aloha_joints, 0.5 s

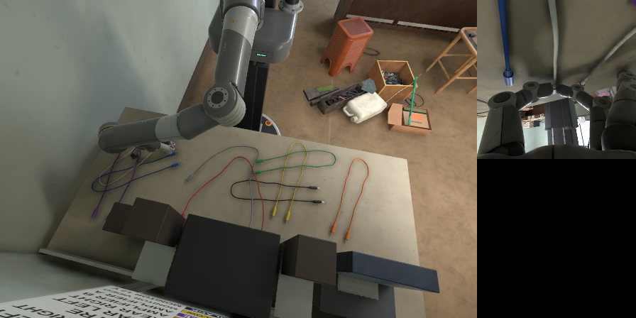R joints -11 105 -73 85 -66 -115 -92, 392 -263 14, -53 23 -82, -55 -83 12, 4, tips 0 -18 158, 30 113 167, 0 9 160, -30 106 172. Torso joints 897. Base. Camera 817 158 863, -42 -10 -90, -22 98 0
[-0.184, 1.838, -1.272, 1.484, -1.154, -2.001, -1.599, 0.03, 0.000, -0.018, 0.158, 0.030, 0.113, 0.167, 0.000, 0.009, 0.160, -0.030, 0.106, 0.172, 0.897, 0.000, 0.000, 0.000]

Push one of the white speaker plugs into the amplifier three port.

[-0.231, 1.710, -1.281, 1.681, -1.168, -2.097, -1.492, 0.00, 0.000, -0.010, 0.153, 0.030, 0.097, 0.175, 0.000, -0.002, 0.154, -0.030, 0.106, 0.171, 0.898, 0.000, 0.000, 0.000]
